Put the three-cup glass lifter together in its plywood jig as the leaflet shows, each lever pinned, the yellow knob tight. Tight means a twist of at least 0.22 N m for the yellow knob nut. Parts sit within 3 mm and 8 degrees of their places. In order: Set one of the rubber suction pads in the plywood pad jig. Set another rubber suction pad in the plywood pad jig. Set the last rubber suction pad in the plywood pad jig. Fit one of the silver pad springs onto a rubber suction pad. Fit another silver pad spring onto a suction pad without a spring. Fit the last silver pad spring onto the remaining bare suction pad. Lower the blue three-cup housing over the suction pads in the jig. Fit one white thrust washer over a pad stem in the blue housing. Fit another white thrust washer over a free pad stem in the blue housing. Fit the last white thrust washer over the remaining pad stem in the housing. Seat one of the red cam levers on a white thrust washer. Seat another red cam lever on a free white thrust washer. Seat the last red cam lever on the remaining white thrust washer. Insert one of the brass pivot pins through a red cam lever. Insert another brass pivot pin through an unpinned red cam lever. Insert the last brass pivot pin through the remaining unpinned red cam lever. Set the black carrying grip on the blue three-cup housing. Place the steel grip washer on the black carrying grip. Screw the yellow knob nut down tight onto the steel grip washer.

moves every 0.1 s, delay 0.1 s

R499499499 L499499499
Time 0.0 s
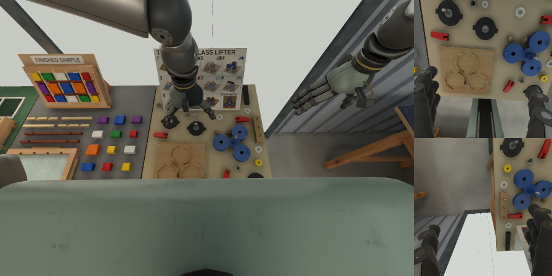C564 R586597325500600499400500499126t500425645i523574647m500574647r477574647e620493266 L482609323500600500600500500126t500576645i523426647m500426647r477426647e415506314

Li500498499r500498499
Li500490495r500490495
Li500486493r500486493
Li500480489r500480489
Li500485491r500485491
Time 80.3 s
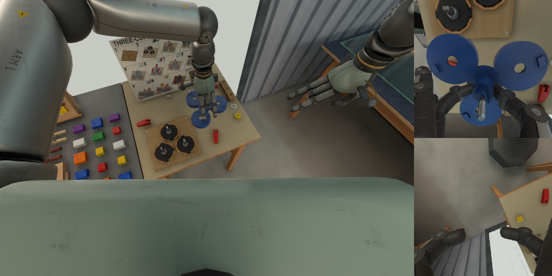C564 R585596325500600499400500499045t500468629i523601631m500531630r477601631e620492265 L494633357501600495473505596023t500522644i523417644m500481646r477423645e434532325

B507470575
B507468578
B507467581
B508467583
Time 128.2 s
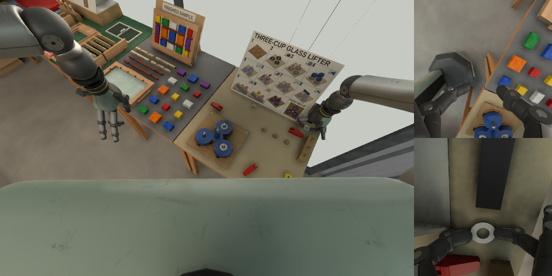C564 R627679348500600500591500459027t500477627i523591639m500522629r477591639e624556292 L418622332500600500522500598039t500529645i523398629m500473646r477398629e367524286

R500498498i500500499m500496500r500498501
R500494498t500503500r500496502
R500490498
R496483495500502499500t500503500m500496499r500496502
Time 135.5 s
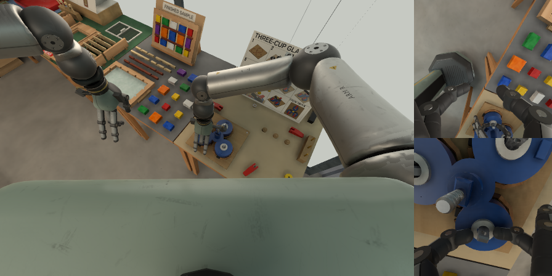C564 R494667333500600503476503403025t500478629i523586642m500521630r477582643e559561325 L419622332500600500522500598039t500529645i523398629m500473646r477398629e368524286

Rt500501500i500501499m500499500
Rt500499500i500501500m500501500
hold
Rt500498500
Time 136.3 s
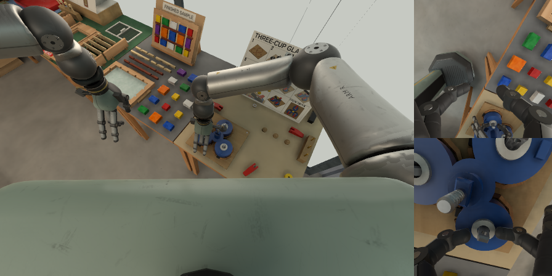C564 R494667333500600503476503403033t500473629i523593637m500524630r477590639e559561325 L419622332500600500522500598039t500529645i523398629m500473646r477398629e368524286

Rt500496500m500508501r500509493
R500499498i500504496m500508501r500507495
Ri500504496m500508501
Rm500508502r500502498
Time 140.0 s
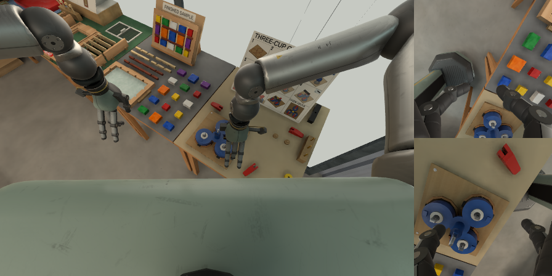C564 R524642312501600499497499400111t500435645i523601630m500564647r477599632e588538320 L419622332500600500522500598039t500529645i523398629m500473646r477398629e368524286

R537526475499475500500t500506500m500489500e526514488
R537527473498474500500t500506500m500489500
R536526474498475499500t500507500m500489500
R530525477499478499500t500507500m500489500e527525482
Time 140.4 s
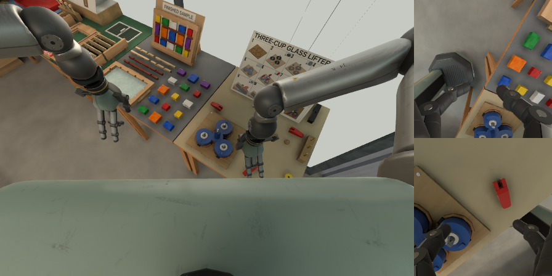C564 R538652302501600497532497405091t500443645i523602630m500551647r477599632e600544315 L419621332500600500522500598039t500529645i523398629m500473646r477398629e367523286

R522524483499484500500t500508500m500488500e522526482
R514523490499491500500t500508500m500488500e514520488
R506519496500496500500t500509500m500488500
R501511498t500509500m500495500
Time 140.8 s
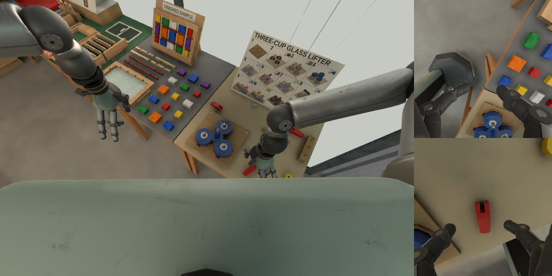C564 R548663294502600496555495416069t500450646i523602630m500537647r477599632e609553308 L418621332500600500522500598039t500529645i523398629m500473646r477398629e367523286

Rt500509500m500495500
Rt500508500m500496500
Rt500509500
R501499499t500510500
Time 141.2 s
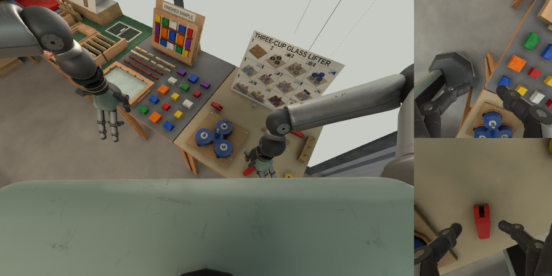C564 R548666294502600496556495417052t500460646i523602630m500530647r477599632e609556308 L419622332500600500522500598039t500529645i523398629m500473646r477398629e367523286

Rt500503499i500500499m500495499r500503497
Rt500501499i500501499m500500499r500504497
Rt500503500m500501500
Rt500504500
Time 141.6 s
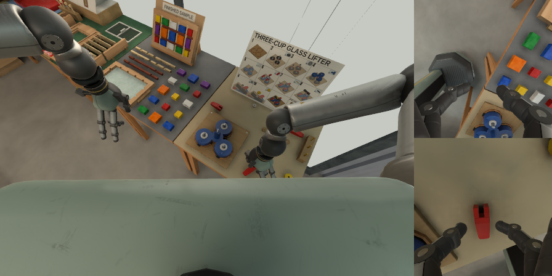C564 R548666294502600496556495417042t500467645i523600631m500526646r477599633e609555308 L419621332500600500522500598039t500529645i523398629m500473646r477398629e367523286

Ri500503497
hold
hold
Ri500504497
hold
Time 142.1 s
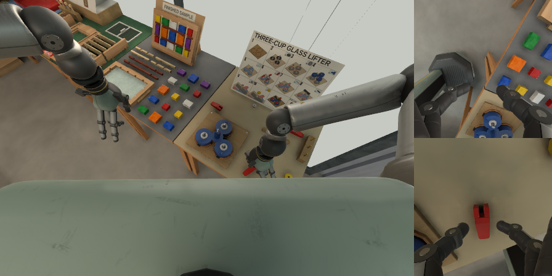C564 R548666294502600496556495417041t500470645i523600632m500528647r477602629e609555308 L419621332500600500522500598039t500529645i523398629m500473646r477398629e367523286

R500500499i500502498
hold
hold
R499507498
R499514497
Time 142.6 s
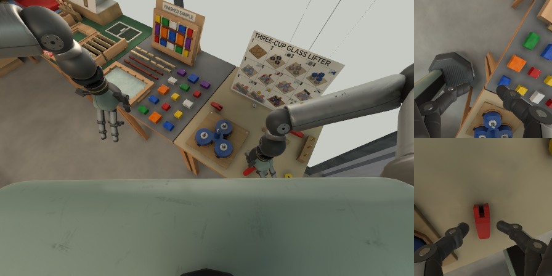C564 R548666294502600496556495417041t500470645i523603629m500528647r477602629e609556308 L419621332500600500522500598039t500529645i523398629m500473646r477398629e367523286

R499515498
R500513499500499500500e498512498
R500507499e501511496
Re501504498
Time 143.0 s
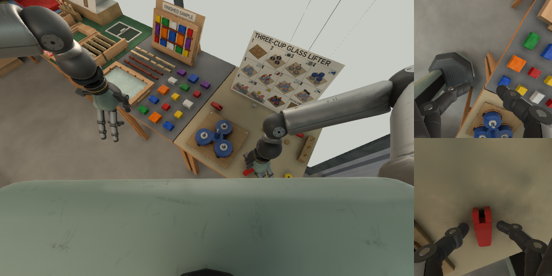C564 R548672294503600496556495417041t500470645i523603629m500528647r477603629e608560307 L419621332500600500522500598039t500529645i523398629m500473646r477398629e367523286

hold
R501500499t500502500m500498500
Rt500506500m500495500
Rt500509500m500491500
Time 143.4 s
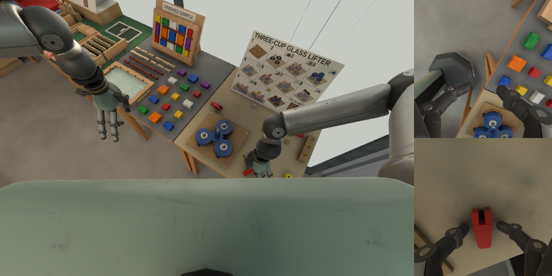C564 R548673294503600496556495417039t500471645i523603629m500527647r477603629e608561307 L419621332500600500522500598039t500529645i523398629m500473646r477398629e367523286

Rt500505500m500495500
Rt500505500m500495500
Rt500501500m500499500
Rt500505499i500498502m500493498r500498501
Rt500511496i500494505m500484494r500496504
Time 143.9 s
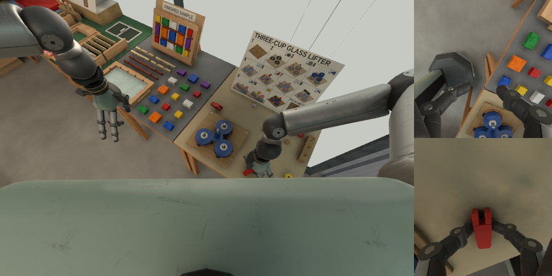C564 R548673294503600496556495417025t500477645i523603629m500520647r477602629e608561307 L419621332500600500522500598039t500529645i523398629m500473646r477398629e367523286

Rt500517494i500494505m500477490r500494505
Ri500494505m500478491r500494505
Ri500494505m500478491r500494505
Ri500494505r500494505
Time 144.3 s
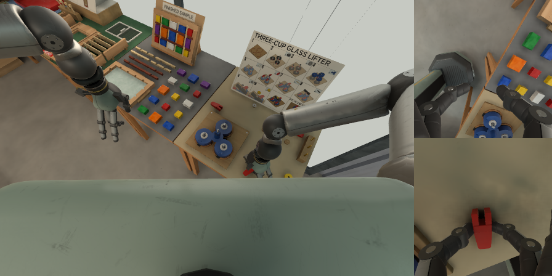C564 R548673293503600496556495417020t500480644i523596634m500518646r477596635e608561307 L419621332500600500522500598039t500529645i523398629m500473646r477398629e367523286

R500498499i500493505r500493505
R500494499r500495503
R497489501
R488484507500498500500i500498501r500496502
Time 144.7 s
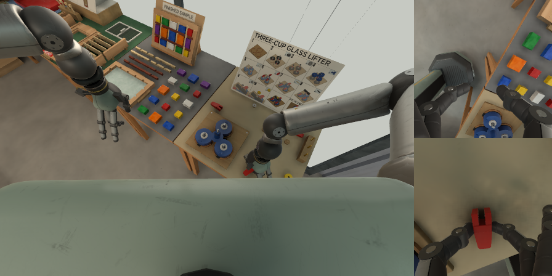C564 R548671294503600496556495417020t500480644i523589640m500518646r477589640e608561307 L419621332500600500522500598039t500529645i523398629m500473646r477398629e367523286

R477480513500496500500i500498501r500494503
R467477519500494500500i500497502r500494504
R460474524500492499500i500496502r500494503
R458473525500492499500
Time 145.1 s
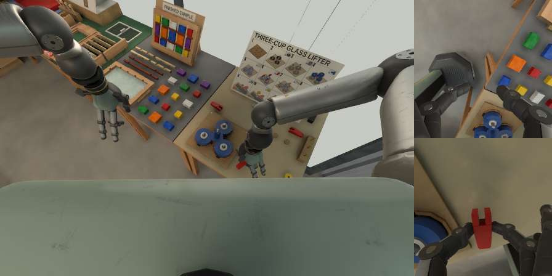C564 R537663301503600496562495422020t500480644i523587641m500518646r477584643e600557313 L418621332500600500522500598039t500529645i523398629m500473646r477398629e367523286

R457474526500492500500i500499501r500499500e458481520
R457480526500492500500i500498501r500498501e458483517
R455485527500491500500
R453491528500491501500i500501499r500497501
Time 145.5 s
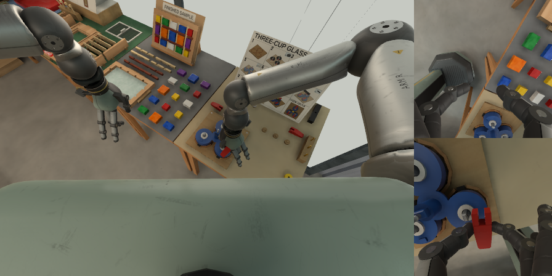C564 R520654311504600496570495429020t500480644i523584643m500518646r477581644e582549322 L419622332500600500522500598039t500529645i523398629m500473646r477398629e368523286

R454496528500491501500i500500499
R455498528501492500500i500499500
R459500525501492500500i500497501
R471506517500494501500i500495502
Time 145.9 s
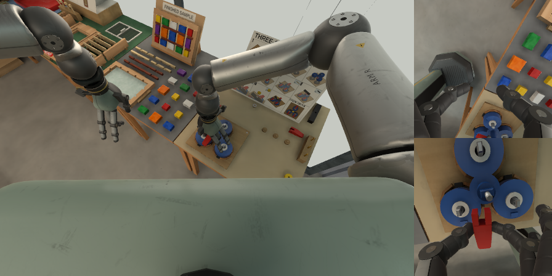C564 R497652326505600497580494440020t500480644i523582643m500518646r477577645e562548326 L419622332500600500522500598039t500529645i523398629m500473646r477398629e368523286

R485511509500497501500
R496508503
hold
hold
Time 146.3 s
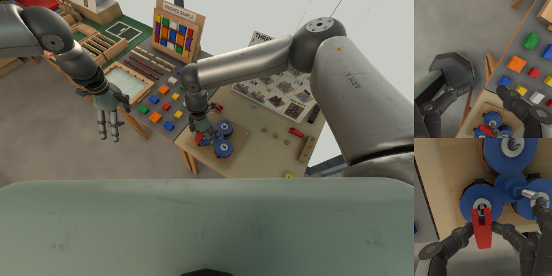C564 R491655330504600497583495444020t500480644i523578645m500518646r477577645e553550326 L419622332500600500522500598039t500529645i523398629m500473646r477398629e368523286

R501499498501500500500
hold
hold
hold
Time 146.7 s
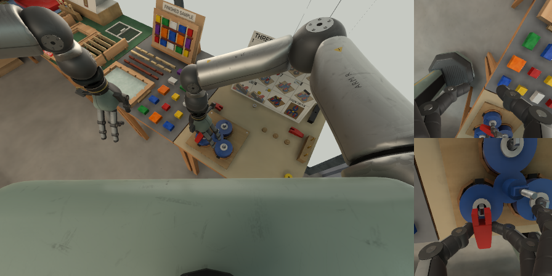C564 R491655329504600497583495444020t500480644i523578645m500518646r477577645e553550326 L419622332500600500522500598039t500529645i523398629m500473646r477398629e368523286

hold
R502499500
R502499499
R502499499
hold
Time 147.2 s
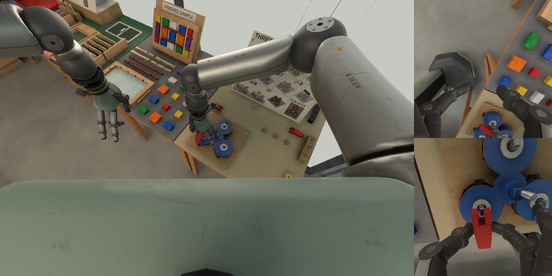C564 R491655330504600498583495444020t500480644i523578645m500518646r477577645e553550326 L419622332500600500522500598039t500529645i523398629m500473646r477398629e368523286

hold
hold
R501501498
R500503497500499501500
R500505496
